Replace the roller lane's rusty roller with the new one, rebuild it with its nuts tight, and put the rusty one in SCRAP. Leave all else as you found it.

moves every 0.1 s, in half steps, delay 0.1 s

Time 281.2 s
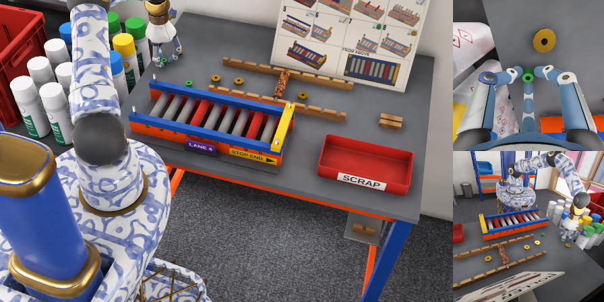C548 R447761578500600500565500424022t500481647i516510647m484509647e419665509

R500498500500486500500t500504498i494497497m506497497
R500498500500488500500t500507497i490494495m510494495
R500500500500492500500t500510496i488493494m513493494
Rm511493494
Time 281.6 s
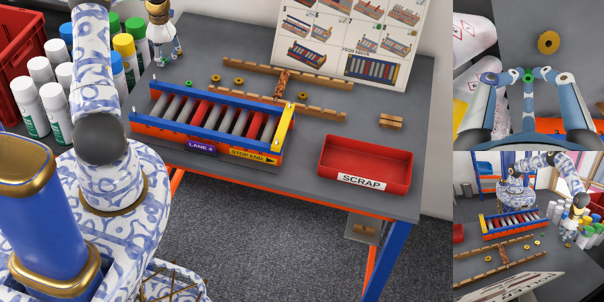C548 R447761578500600500572500431015t500484646i513508646m487508646e419665509

hold
hold
R501478497
R500456493500498500500
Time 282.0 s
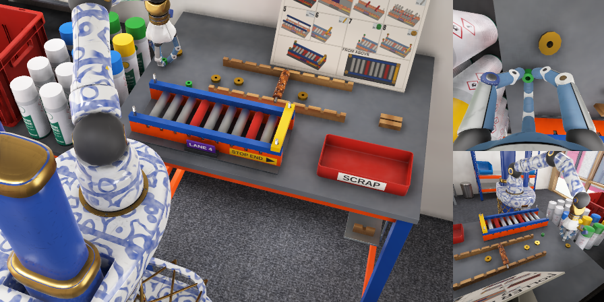C548 R447762578500600500573500432014t500484646i513507645m487507646e419665509

R499448481500492500500
R499450469498488501500
R499452448498484501500
R498454429500478500500
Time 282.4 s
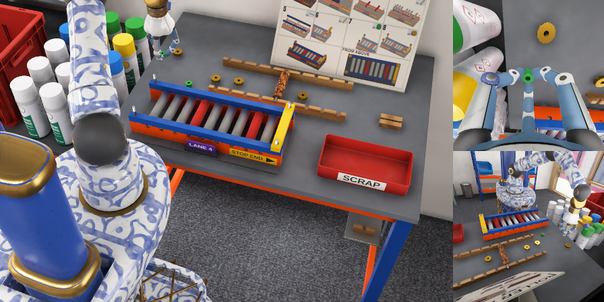C548 R447753575500600501576501435014t500484646i513507645m487507646e419657505

R494452410500474500500
R494448398497472499500e484418426
R494448395497470499500
R495450397497470499500
